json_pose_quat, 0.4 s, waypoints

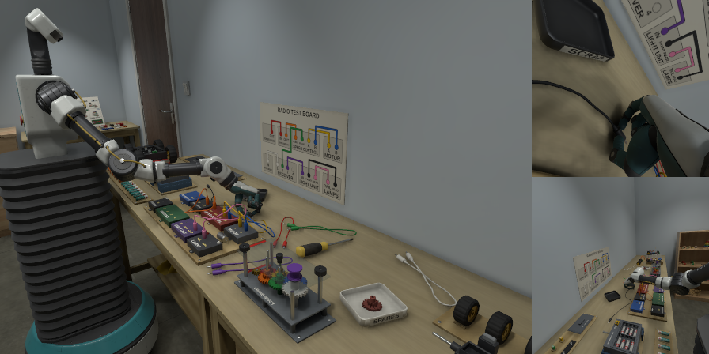R 521 -632 2, -6 -37 -93, 99 -16 0, 5, tips 18 33 106, 19 60 109, 6 45 62, -10 44 56, -22 42 51. Base. Camera -95 -1645 533, 53 79 -31, 82 -57 -3
{"arm": {"position": [0.521, -0.632, 0.002], "rotation": [0.124, 0.746, 0.638, -0.145], "gripper": 0.005, "thumb": [0.018, 0.033, 0.106], "index": [0.019, 0.060, 0.109], "middle": [0.006, 0.045, 0.062], "ring": [-0.010, 0.044, 0.056], "little": [-0.022, 0.042, 0.051]}, "base": [0.000, 0.000, 0.000]}

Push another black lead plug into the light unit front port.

{"arm": {"position": [0.520, -0.632, 0.001], "gripper": 0.011, "thumb": [0.018, 0.028, 0.106], "index": [0.018, 0.065, 0.108], "middle": [0.006, 0.044, 0.072], "ring": [-0.010, 0.041, 0.062], "little": [-0.022, 0.040, 0.056]}}
